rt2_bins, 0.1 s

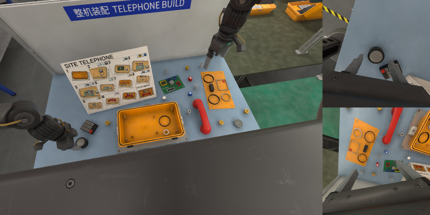R 551 -340 1073, 0 0 -100, -50 87 0, 110. L 341 378 864, 0 0 -100, 96 27 0, 72. Base. Camera 112 -10 1559, 44 -8 -89, -17 -99 0

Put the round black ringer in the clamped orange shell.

0 128 128 128 128 128 128 0 128 128 128 128 128 128 88 128 128 128
